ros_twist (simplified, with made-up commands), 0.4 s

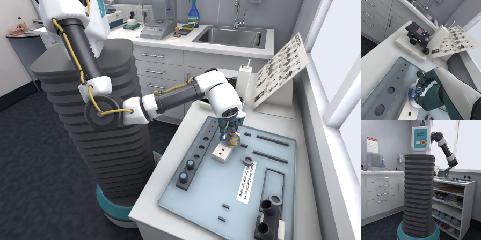R 455 -334 906, 0 0 -100, 67 75 0, 14, tips 15 32 124, 24 62 125, 6 60 126, -10 40 61, -21 40 55. Base. Camera 224 -801 1382, 11 76 -65, 99 -16 -3

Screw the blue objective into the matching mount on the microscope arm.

twist: {linear: {x: 0.001, y: 0.001, z: 0.002}, angular: {x: -0.01, y: 0.02, z: -1.89}}
gripper: {position: 0.000}
thumb: {thumb_x: 0.000, thumb_y: 0.003, thumb_z: -0.001}
index: {index_x: 0.000, index_y: -0.003, index_z: -0.002}
middle: {middle_x: 0.000, middle_y: -0.003, middle_z: -0.001}
ring: {ring_x: 0.000, ring_y: 0.001, ring_z: -0.003}
little: {little_x: -0.002, little_y: 0.002, little_z: -0.007}
cmd_vel: {linear: {x: 0.000, y: 0.000}, angular: {z: 0.000}}
